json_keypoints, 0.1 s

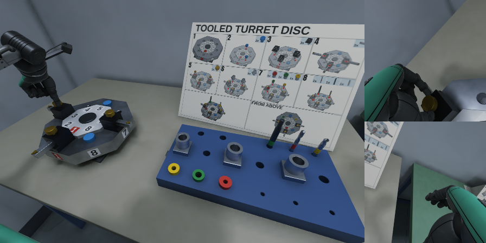R 372 -401 306, 0 1 -100, 90 -43 0, 96, tips 15 -12 123, 21 106 124, 4 106 125, -13 107 122, -28 104 102. L 472 624 100, 0 0 -100, -26 -96 0, 14, tips 10 -25 125, 20 -64 126, 7 -44 68, -10 -42 61, -22 -41 56. Base. Head 17 32. Camera 153 26 385, 72 25 -64, 29 -96 -5
{"right": {"points": [372.4, -401.8, 426.0, 319.8, -376.2, 306.3, 424.8, -425.6, 305.8], "thumb": [15.0, -12.0, 123.1], "index": [21.1, 105.6, 124.2], "middle": [4.0, 106.3, 125.3], "ring": [-12.5, 106.7, 121.6], "little": [-28.1, 104.4, 102.2]}, "left": {"points": [472.1, 624.1, 220.3, 467.6, 607.7, 100.3, 476.6, 640.3, 100.3], "thumb": [9.9, -25.4, 124.9], "index": [20.0, -63.9, 125.7], "middle": [6.6, -44.5, 68.4], "ring": [-9.8, -42.0, 61.5], "little": [-21.7, -41.0, 55.8]}, "base": [0.0, 0.0, 0.000], "head": [0.300, 0.555]}

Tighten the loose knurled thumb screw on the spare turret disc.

{"right": {"points": [372.6, -401.7, 426.0, 320.0, -376.0, 306.3, 425.0, -425.5, 305.8]}, "left": {"points": [472.2, 624.5, 219.8, 467.2, 606.1, 99.9, 477.2, 642.6, 99.8], "thumb": [8.9, -23.2, 124.8], "index": [21.3, -67.7, 125.5], "middle": [6.6, -44.6, 67.9], "little": [-21.5, -41.0, 55.9]}}
